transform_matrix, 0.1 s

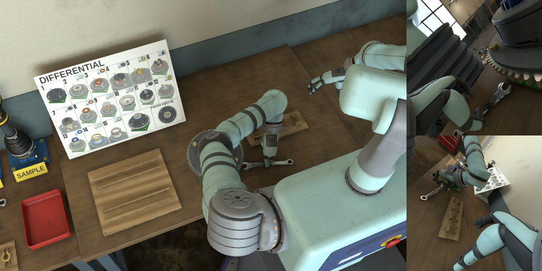R 421 -270 153, 0 1 -100, 50 87 1, 81, tips 13 -8 104, 18 86 105, 4 86 105. L 324 -19 32, -2 6 -100, 95 -31 -4, 14, tips 14 -20 91, 14 -57 91, 5 -36 62. Base. Camera -170 375 1180, 49 -18 -85, -37 -93 -1
right matrix: -0.865 0.502 0.004 0.421 0.502 0.865 0.006 -0.270 0.000 0.007 -1.000 0.153; gripper: 0.081; thumb: 0.013 -0.008 0.104; index: 0.018 0.086 0.105; middle: 0.004 0.086 0.105
left matrix: 0.309 0.951 -0.021 0.324 0.949 -0.307 0.064 -0.019 0.054 -0.040 -0.998 0.032; gripper: 0.014; thumb: 0.014 -0.020 0.091; index: 0.014 -0.057 0.091; middle: 0.005 -0.036 0.062
base: 0.000 0.000 0.000

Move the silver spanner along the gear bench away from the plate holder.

right matrix: -0.865 0.502 0.004 0.421 0.502 0.865 0.005 -0.270 -0.001 0.006 -1.000 0.153; gripper: 0.080; thumb: 0.013 -0.007 0.105; middle: 0.004 0.087 0.105
left matrix: 0.297 0.955 -0.013 0.325 0.953 -0.296 0.059 -0.020 0.053 -0.030 -0.998 0.026; thumb: 0.015 -0.021 0.090; index: 0.014 -0.058 0.091; middle: 0.004 -0.036 0.063
